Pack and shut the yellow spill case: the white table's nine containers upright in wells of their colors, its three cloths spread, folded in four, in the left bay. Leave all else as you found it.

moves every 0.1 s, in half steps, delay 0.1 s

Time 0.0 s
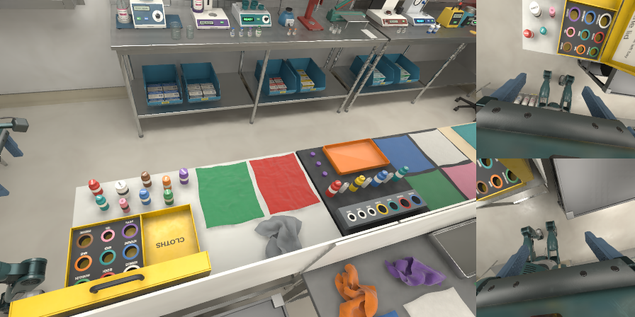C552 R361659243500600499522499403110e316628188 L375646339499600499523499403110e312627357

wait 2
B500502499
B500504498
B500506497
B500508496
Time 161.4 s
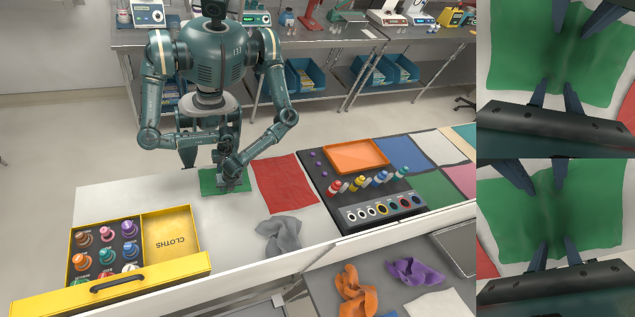C552 R515742418504599485402501478032e438688415 L519742394497599514598500521032e572667436

R499508502499500502493 L500508500500500500493
hold
R499506502502500501500
hold
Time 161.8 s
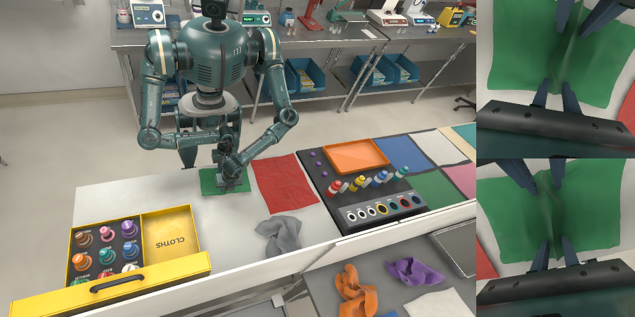C552 R515742418504599484402500478025e439688415 L519742393497599514598500521026e572667436

R498508499502500501495 L502506501503500500494
hold
hold
R497506500 L502508501500500500500
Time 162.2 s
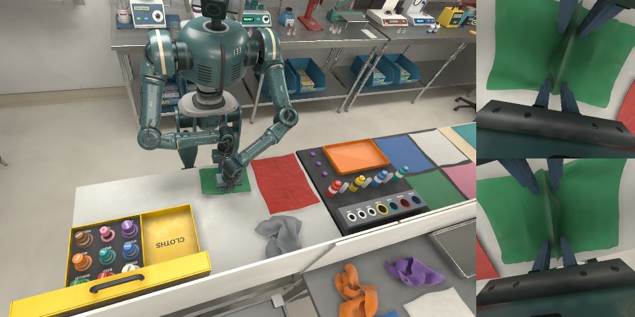C552 R515742418503599485402500478021e439688415 L519742393497599515598500521020e572667436

R497506500500500500494 L502508501500500500494
hold
hold
R498508499
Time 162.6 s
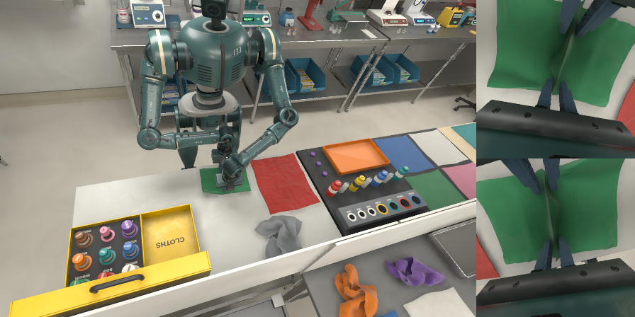C552 R515742418504599485402500478015e439688415 L519742393496599514598500522015e572667436

R498508499500500500494 L502506501500500500495
hold
L499508502
R499506502
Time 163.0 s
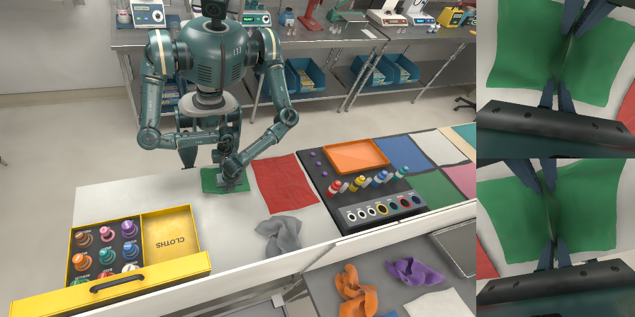C552 R515742418504599485402501478009e438688415 L519742394497599514598500522011e572667436

R499506502500500503497 L499508502501500498496
R499508502
R497508500502500501505 L502506501502500501503
hold
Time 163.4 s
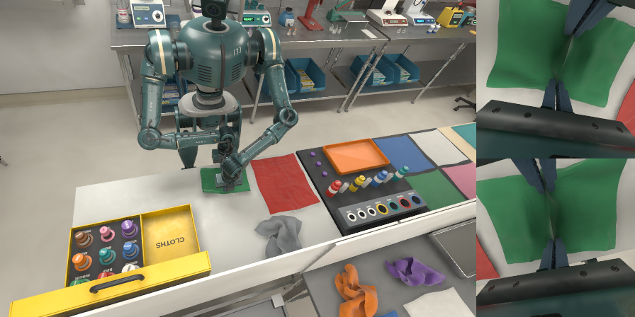C552 R515742418503599485402500478003e439688415 L519742394497599514598500522005e572667436

R497508500500500500495 L502508501500500500495
hold
R497506500
hold
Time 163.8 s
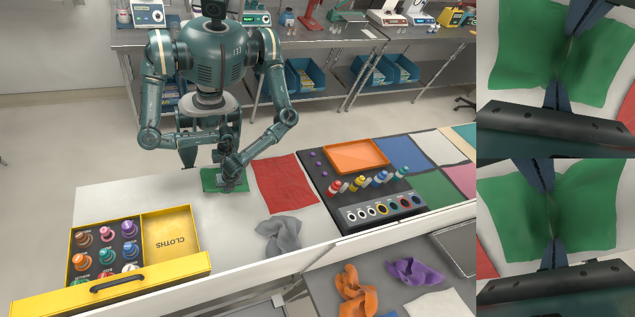C552 R515742418504599485402500478002e439688415 L519742394497599514598500522002e572667436

R497508500
L502506501
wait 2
R497500500 L500498500
R497490500 L500488500
R498474499 L501474498
